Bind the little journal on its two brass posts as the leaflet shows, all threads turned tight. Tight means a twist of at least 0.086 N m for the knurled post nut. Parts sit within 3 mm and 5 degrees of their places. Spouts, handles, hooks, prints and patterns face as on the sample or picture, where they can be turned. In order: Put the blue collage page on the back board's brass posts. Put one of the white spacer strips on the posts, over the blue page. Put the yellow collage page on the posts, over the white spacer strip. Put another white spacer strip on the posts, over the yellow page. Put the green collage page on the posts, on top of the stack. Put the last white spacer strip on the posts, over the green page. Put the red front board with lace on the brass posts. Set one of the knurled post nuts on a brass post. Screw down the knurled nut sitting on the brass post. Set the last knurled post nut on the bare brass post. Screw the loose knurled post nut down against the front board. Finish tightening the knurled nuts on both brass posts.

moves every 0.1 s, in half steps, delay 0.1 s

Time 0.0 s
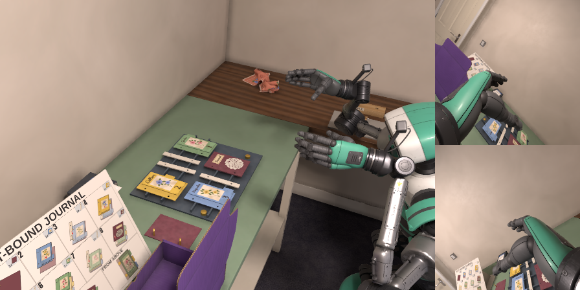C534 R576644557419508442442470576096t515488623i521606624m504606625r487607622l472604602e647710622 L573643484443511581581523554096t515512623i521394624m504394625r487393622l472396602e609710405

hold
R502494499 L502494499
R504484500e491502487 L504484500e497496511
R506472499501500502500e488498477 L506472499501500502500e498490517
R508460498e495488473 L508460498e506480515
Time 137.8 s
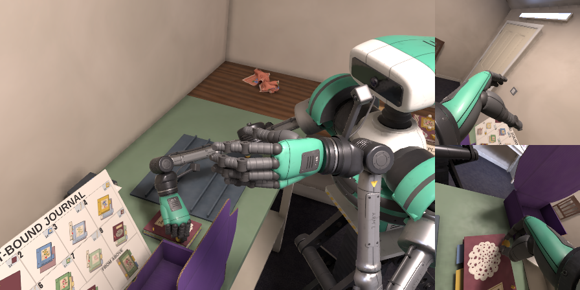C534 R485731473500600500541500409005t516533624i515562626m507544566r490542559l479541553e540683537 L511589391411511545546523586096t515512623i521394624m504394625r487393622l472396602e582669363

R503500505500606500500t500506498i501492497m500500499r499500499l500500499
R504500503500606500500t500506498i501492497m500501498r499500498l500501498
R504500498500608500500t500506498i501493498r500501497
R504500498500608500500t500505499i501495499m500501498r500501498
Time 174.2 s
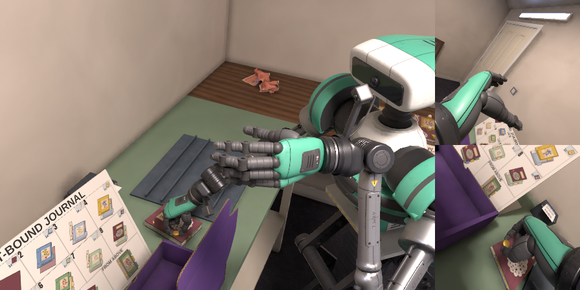C534 R482732476499600499400499495006t514532624i515561625m506545562r490543556l478541551e558696545 L511589391411511545546523586096t515512623i521394624m504394625r487393622l472396602e582669363

R500492500500488500500t500498500i500502500
R501492502500472500500t500498500
R504494503500454500500t500498500i500502500
R503498505500426500500t501497500i500503500m500500502r500499501l500499501
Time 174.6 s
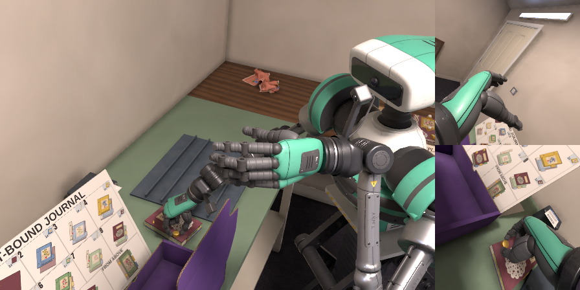C534 R482731476500600500402500480010t514529624i515564626m506545562r490543556l478541551e558694547 L511589391411511545546523586096t515512623i521394624m504394625r487393622l472396602e582669363

R502500508499404498500r500499502
R499498507499394498500l500500502
R498496505498394501500m500500502r500500502l501500502
R497496504498394501500
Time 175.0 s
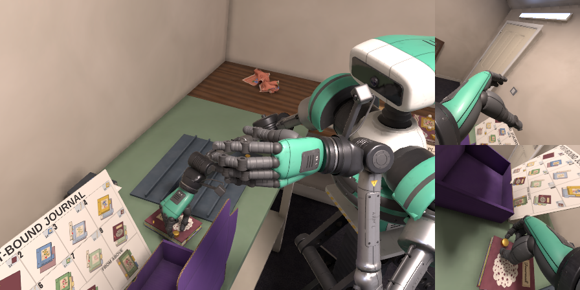C534 R483731477501600501435501424014t515527624i515567626m506545564r490542558l478541553e555686557 L511589391411511545546523586096t515512623i521394624m504394625r487393622l472396602e582669363

R496498502497392499500m500499501
R496498500499392498500
R497498499500392500500i500499499
R499496498498392501500
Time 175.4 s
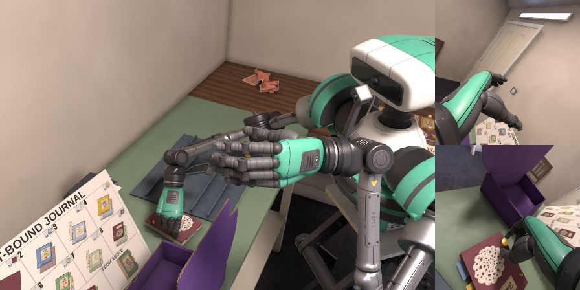C534 R482731477500600501506501400014t515527624i515567626m506544566r490542559l479541554e546681552 L511589391411511544546523586096t515512623i521394624m504394625r487393622l472396602e582669363

R501498497498394501500
R503502496500412500500
R504506495500436500500m500500504r500500502l500500502
R503506496500466500500i499501500m500500505
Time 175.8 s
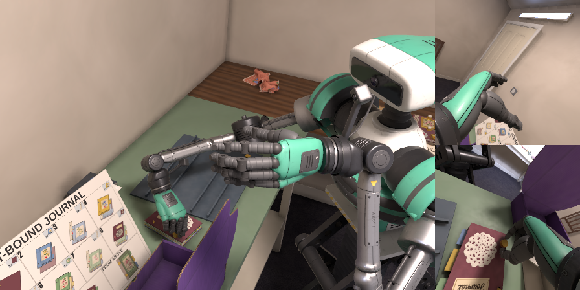C534 R482731477499600500563500423013t515527624i515566625m506544566r490542559l479541554e534676535 L511589391411511544546523586096t515512623i521394624m504394625r487393622l472396602e582669363

Rt500499500m500500503
R499500503503498501500m500500502r500500502l500500502
Rm500500502
Rm500501503r500500502
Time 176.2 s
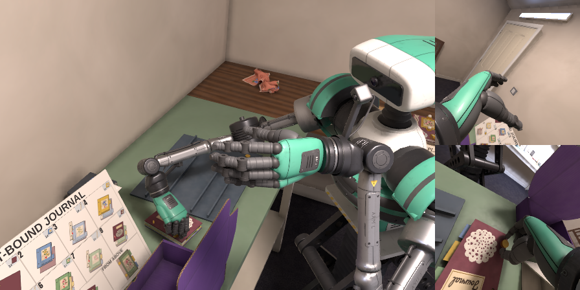C534 R482732477500600500575500433015t514526624i515568625m506543570r490542562l478540556e532674531 L511589391411511545546523586096t515512623i521394624m504394625r487393622l472396602e582669363

Rt500502500m500500504r500498504l501499503
Rt500504501i500497501
R501498502
Rt500504500i500496500
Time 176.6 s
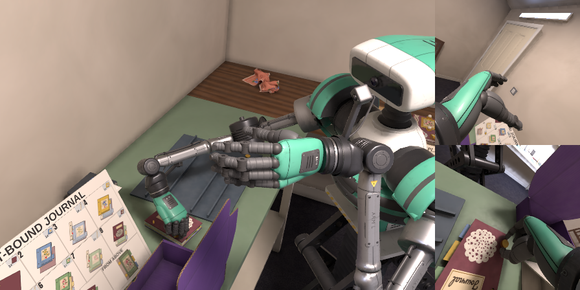C534 R482732477499600500574501433013t514527624i515568625m507543574r490540565l479540559e532674530 L511589391411511545546523586096t515512623i521394624m504394625r487393622l472396602e582669363

R501498502500502500500t501506500i501494500
R500498500t501506500i501494500
R500498500500502500500t500501500i500495500
R500500500500504500500t500505498i500496498
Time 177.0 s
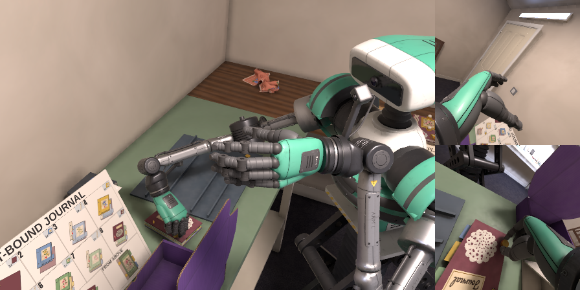C534 R482731477499600500574501433006t515531625i515563626m507543574r490540566l479539560e533674531 L511589391411511545546523586096t515512623i521394624m504394625r487393622l472396602e582669363

R500504500500510500500t501510497i501492497m500500498r500500498l500500498
R499504503500526500500t501515495i502488495m500500497r500500497
R497504504500546500500l501500497
R498504505500572500500i502487496m500500497r500500497
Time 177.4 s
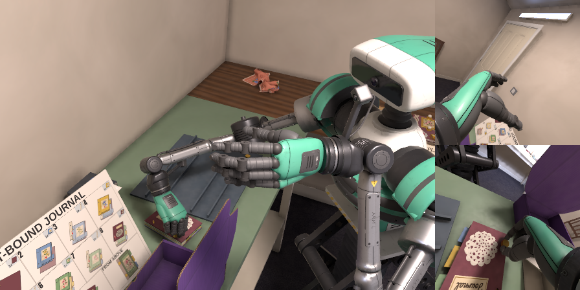C534 R482732477500600500564501423005t514533624i515562625m507543572r490540564l479539558e534675533 L511589391411511545546523586096t515512623i521394624m504394625r487393622l472396602e582669363

R498504505500594500500m500500497r500500497l501500498
R500504504500606500500m500500497r500500497l500500498e559522591
R503504501500608500500
R504504500498608501500t503511497m500500497r500500497l500500498
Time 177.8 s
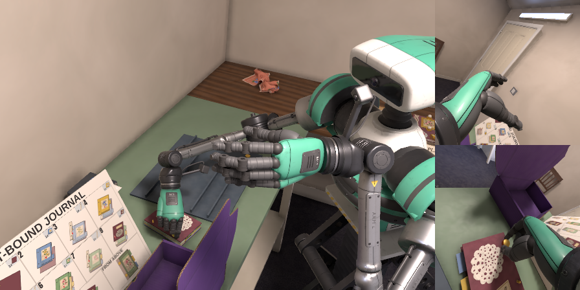C534 R482732477500600501503501400004t514534624i515563625m507543569r490540561l479540555e543681548 L511589391411511545546523586096t515512623i521394624m504394625r487393622l472396602e582669363

R504504500498606501500
R504504498500604500500m500500497r500501497l500501498
R504504498500602500500e533532499
R503504496500604500500m500500497l500501498
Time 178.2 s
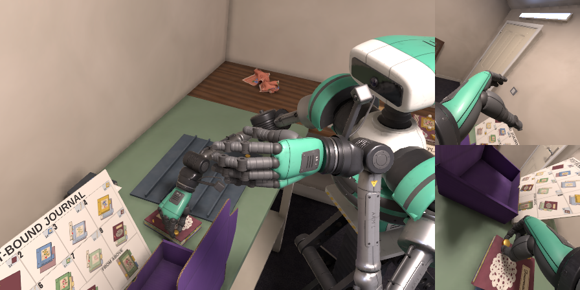C534 R483732477501600501435501424004t514534624i515562625m507544566r491540558l479540553e552683559 L511589391411511545546523586096t515512623i521394624m504394625r487393622l472396602e582669363

R500504496500606500500
R497504495501592502500m500501498r499501499l500501499
R495504496501572502500
R496504497503542501500
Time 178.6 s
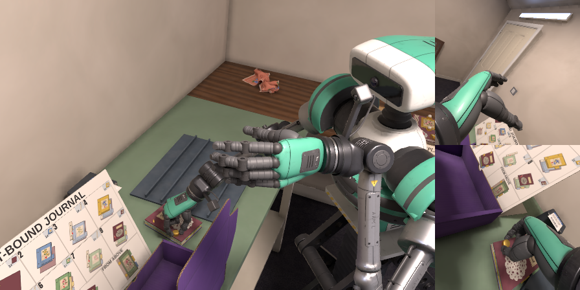C534 R482732476500600499402500482005t514533624i515562625m507544563r490541557l478541551e557692551 L511589391411511545546523586096t515512623i521394624m504394625r487393622l472396602e582669363

R497504499502518499500t504513496r500502499
hold
hold
Rt504511497i502490497
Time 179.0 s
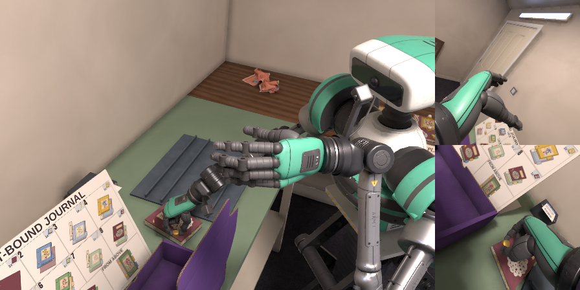C534 R482732476500600500400500495005t514533624i515561625m507545563r490543556l478542551e557694546 L511589391411511545546523586096t515512623i521394624m504394625r487393622l472396602e582669363

R499500498500496500500t502505499i501496499
R499496498500494500500t499500500i500501500
R500490500501488502500t499499500
R503490501501474502500t499498500i499501500
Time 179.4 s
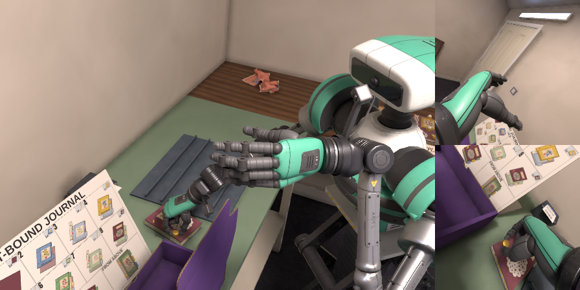C534 R482731476500600500400500492007t514532625i516563626m507545563r490543556l478542551e557694547 L511589391411511545546523586096t515512623i521394624m504394625r487393622l472396602e582669363

R505494504502454499500t500498500i500502500
R504498507502426499500t500495500i500504500m500500501r500499501
R502498508500404500500t501495500i500505500m500500502r500498503l500498504
R499498507497394499500m500498507r500498506l500499503
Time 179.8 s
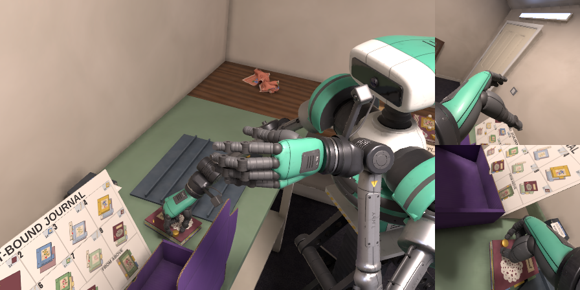C534 R482730477500600501412501453012t514528625i515566626m507544563r490542556l478542551e556690554 L511589391411511545546523586096t515512623i521394624m504394625r487393622l472396602e582669363

R498498505497392499500i500501500m499499509r500500505l501498506
R497498504498392501500m499499507r500499503l501499504
R496498502498392501500m500500502r500500502l501499504
R497498499497392499500m500500502r500500502l500500502
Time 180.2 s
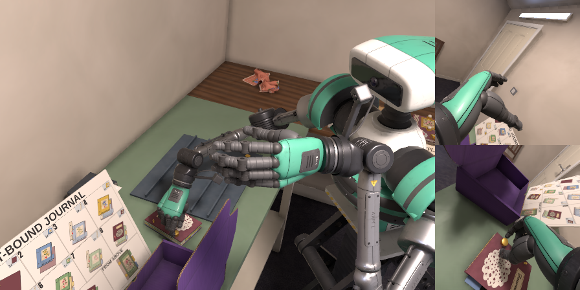C534 R482730478499600501459501409015t514526624i515569626m506543571r490541562l479539557e551681558 L511589391411511545546523586096t515512623i521394624m504394625r487393622l472396602e582669363

R497498499499392498500r500500502
R499498498499392498500r500500502l500500501
R500498496500394500500m500501502r500500502
R503502494500412500500r500500502
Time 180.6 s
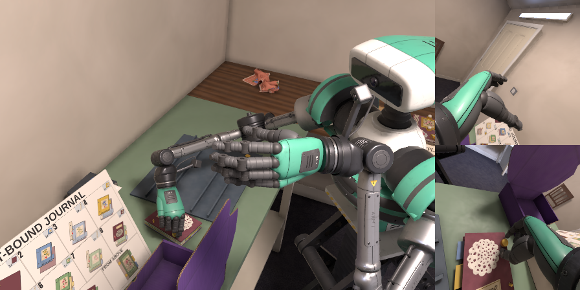C534 R482730478500600499543500410015t514526624i515569626m506543573r490541564l479539559e539678545 L511589391411511544546523586096t515512623i521394624m504394625r487393622l472396602e582669363

R504506495500436500500
R504506498500466500500
hold
hold
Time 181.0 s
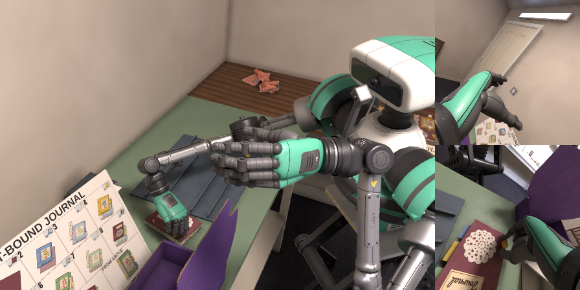C534 R482731477500600499574499433016t514526624i515569626m506544574r490541566l479539560e532674532 L511589391411511544546523586096t515512623i521394624m504394625r487393622l472396602e582669363

hold
R498500501t501503500i500497500
R496500502t501506500i500494500
hold
